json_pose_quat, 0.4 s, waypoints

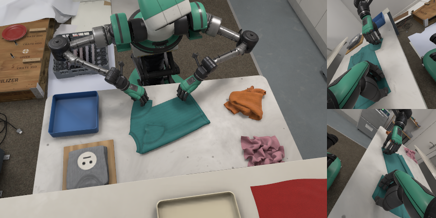R 429 -184 16, 1 0 -100, 35 94 0, 27, tips 16 26 124, 21 69 125, 4 68 125, -13 67 122, -27 69 109. L 452 63 16, 0 0 -100, -20 98 0, 27, tips 16 -26 124, 21 -68 125, 4 -68 125, -13 -68 122, -27 -71 109. Base. Camera 1168 -263 1093, -51 15 -85, 25 97 2
{"right": {"position": [0.429, -0.184, 0.016], "rotation": [0.006, 0.176, 0.984, 0.001], "gripper": 0.027, "thumb": [0.016, 0.026, 0.124], "index": [0.021, 0.069, 0.125], "middle": [0.004, 0.068, 0.125], "ring": [-0.013, 0.067, 0.122], "little": [-0.027, 0.069, 0.109]}, "left": {"position": [0.452, 0.063, 0.016], "rotation": [0.002, 0.100, -0.995, -0.002], "gripper": 0.027, "thumb": [0.016, -0.026, 0.124], "index": [0.021, -0.068, 0.125], "middle": [0.004, -0.068, 0.125], "ring": [-0.013, -0.068, 0.122], "little": [-0.027, -0.071, 0.109]}, "base": [0.000, 0.000, 0.000]}

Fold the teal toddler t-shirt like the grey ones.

{"right": {"position": [0.430, -0.184, 0.013], "rotation": [0.004, 0.176, 0.984, -0.001], "gripper": 0.012, "thumb": [0.016, 0.036, 0.123], "index": [0.020, 0.063, 0.124], "middle": [0.004, 0.064, 0.124], "ring": [-0.013, 0.062, 0.122], "little": [-0.027, 0.064, 0.109]}, "left": {"position": [0.453, 0.063, 0.013], "rotation": [0.003, 0.100, -0.995, -0.003], "gripper": 0.018, "thumb": [0.016, -0.034, 0.122], "index": [0.021, -0.065, 0.124], "middle": [0.004, -0.066, 0.124], "ring": [-0.013, -0.063, 0.122], "little": [-0.027, -0.065, 0.109]}}
